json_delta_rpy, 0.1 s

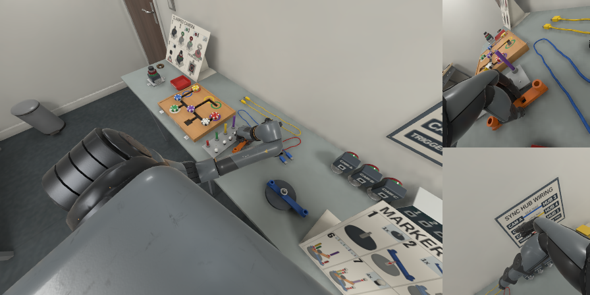R 494 -276 500, 59 67 -45, 70 -70 -12, 96, tips 17 -13 122, 29 106 123, 6 107 125, -18 107 121. L 523 213 17, 0 1 -100, -14 -99 -1, 19, tips 17 -28 124, 25 -64 124, 6 -63 125, -13 -40 59. Base. Head 37 57. Camera 105 42 636, 43 33 -84, 61 -79 0

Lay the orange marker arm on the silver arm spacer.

{"left": {"grip": 0.05, "ring": {"ring_x": -0.1, "ring_y": -1.0, "ring_z": -1.4}}}
